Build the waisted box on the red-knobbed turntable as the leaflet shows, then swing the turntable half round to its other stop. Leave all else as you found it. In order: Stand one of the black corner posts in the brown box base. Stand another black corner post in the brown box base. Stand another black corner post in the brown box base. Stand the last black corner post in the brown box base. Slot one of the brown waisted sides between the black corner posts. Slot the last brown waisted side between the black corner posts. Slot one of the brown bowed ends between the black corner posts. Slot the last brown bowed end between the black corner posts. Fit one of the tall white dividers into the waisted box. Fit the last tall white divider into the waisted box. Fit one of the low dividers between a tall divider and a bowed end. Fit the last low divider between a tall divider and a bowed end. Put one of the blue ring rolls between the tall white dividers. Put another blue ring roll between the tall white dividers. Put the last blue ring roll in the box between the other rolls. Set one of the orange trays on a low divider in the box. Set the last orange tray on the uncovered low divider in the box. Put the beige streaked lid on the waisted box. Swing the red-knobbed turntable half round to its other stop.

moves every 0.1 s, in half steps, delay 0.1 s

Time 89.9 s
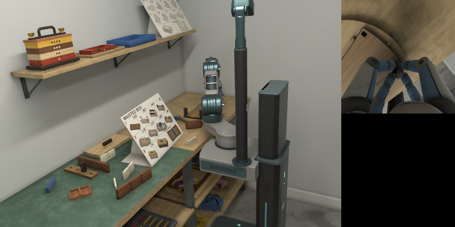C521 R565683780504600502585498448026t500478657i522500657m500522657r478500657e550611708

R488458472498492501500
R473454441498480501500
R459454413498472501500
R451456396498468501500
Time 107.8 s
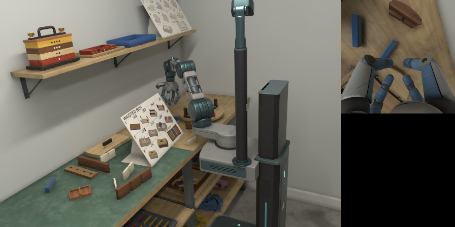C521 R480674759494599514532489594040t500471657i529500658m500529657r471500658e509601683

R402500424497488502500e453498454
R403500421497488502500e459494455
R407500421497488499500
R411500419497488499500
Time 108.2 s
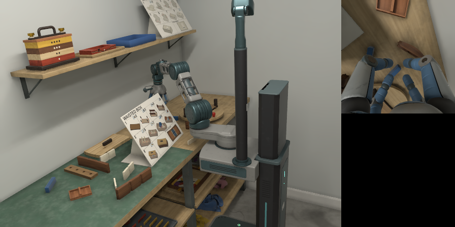C521 R459674743493599511524491597040t500471657i529500658m500529657r471500658e500600673

R412500413498488501500
R414498409498488501500
R418500407498490501500
R419500406498488501500
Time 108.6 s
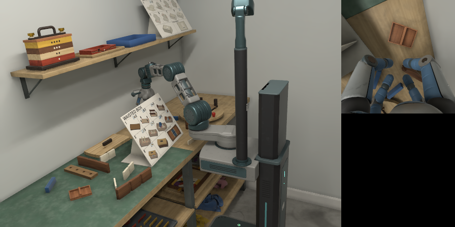C521 R441674724492599509516492598040t500471657i529500658m500529657r471500658e492599663

R424500403498488501500
R428500401497488502500
R430500400497488502500
R433500398497488499500
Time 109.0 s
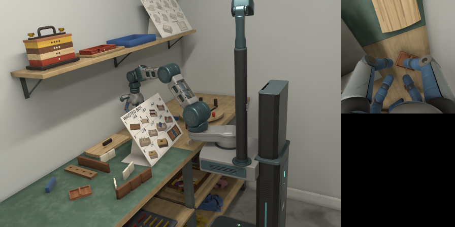C521 R425674703490599507507494600040t500471657i529500658m500529657r471500658e486598653

R435500394497488499500
R439500392498488501500
R443498392498488501500
R447498390498490501500
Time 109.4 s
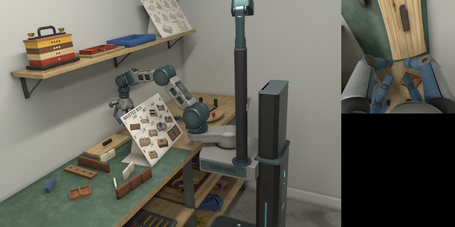C521 R412674680490599505498495600040t500471657i529500658m500529657r471500658e481598643

R450500388497490502500
R454502385497488502500
R455500387498488501500
R454500385499490503500e477512444
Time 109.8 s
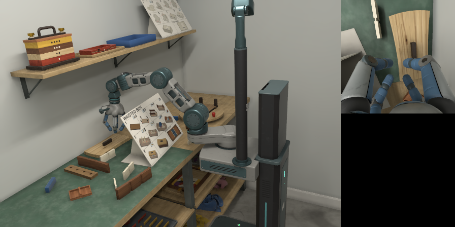C521 R401674656489599503490496599040t500471657i529500658m500529657r471500658e477599632

R455500384499490503500e477514444
R456500386498488501500e475520447
R456502389498488501500
R457510395497490502500
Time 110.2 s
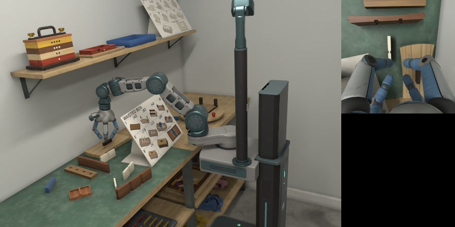C521 R390674629487599501481497598040t500471657i529500658m500529657r471500658e471603620

R461518409498492504500
R471524438499494503500
R482526462
R490518483500498500500
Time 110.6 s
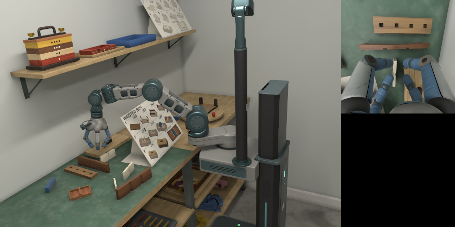C521 R385679617486599500478497598040t500471657i529500658m500529657r471500658e466609614

hold
hold
R501500502
hold
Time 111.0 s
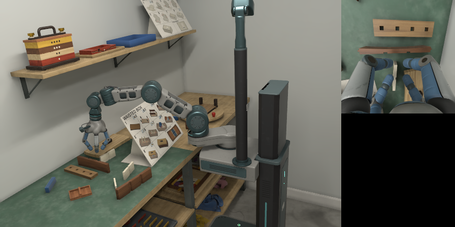C521 R385680617486599500478497597040t500471657i529500658m500529657r471500658e465610614

R495504496
R487512482
R478524469
R473536460
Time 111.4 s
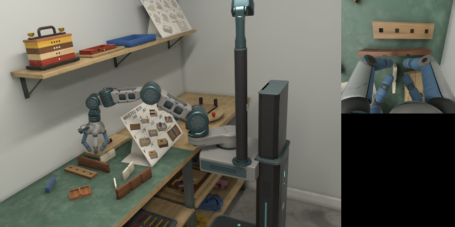C521 R382682613487599500478497597040t500471657i529500658m500529657r471500658e463613612

R476544465498500501500
R486544481
R494538494
R499534498
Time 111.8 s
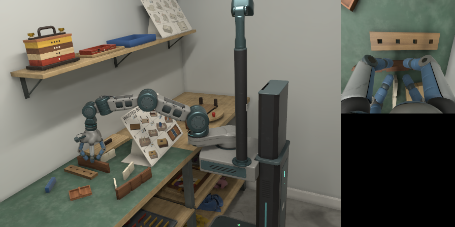C521 R379691608486599499478498597040t500471657i529500658m500529657r471500658e459619610

R500526500t500505500i495500500m500495500r505500500
R501512502
Rt500505500i495500500m500495500r505500500
R500500500t500505500i495500500m500495500r505500500
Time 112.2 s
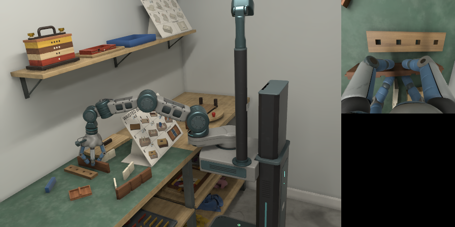C521 R379695609486599499478498597030t500476657i525500658m500525657r475500658e459620610

Rt500505500i495500500m500495500r505500500
Rt500505500i495500500m500495500r505500500
Rt500500499i494500500m500499500r500500499
Rt500509496i485500493m500486493r515500493
Rt500521488i470500480m500469480r532500480
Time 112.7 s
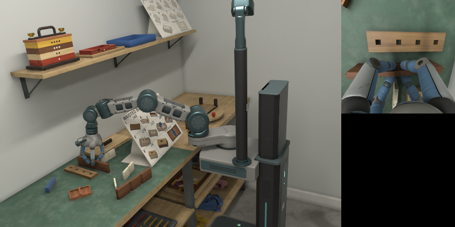C521 R379695608486599499478498597023t500479657i520500658m500522658r478500658e459620610

Rt500529480i458500465m500457466r544500466
R500496500t500528481
R500488500i460500468
R510478494t500526483
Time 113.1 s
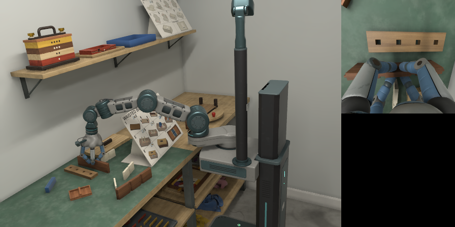C521 R379694608486599499478498597017t500483655i517500656m500519656r481500656e459620610

R530464477500504500500
R554452458500508500500
R576448440499512498500
R589448434501516497500
